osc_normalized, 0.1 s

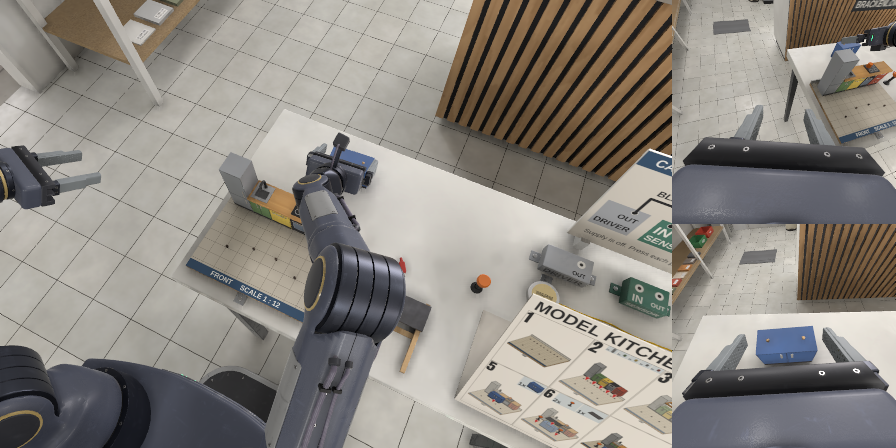R 720 -14 920, 83 7 -56, 8 -100 0, 110. L 417 398 1029, 77 -28 -58, -34 -94 0, 59. Base. Camera 237 -212 1687, 38 18 -91, 43 -90 0

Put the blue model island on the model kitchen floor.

[0.000, 0.000, 0.000, 0.000, 0.000, 0.000, -1.00, 0.000, 0.000, 0.000, 0.000, 0.000, 0.000, -0.07, 0.000, 0.000, 0.000]
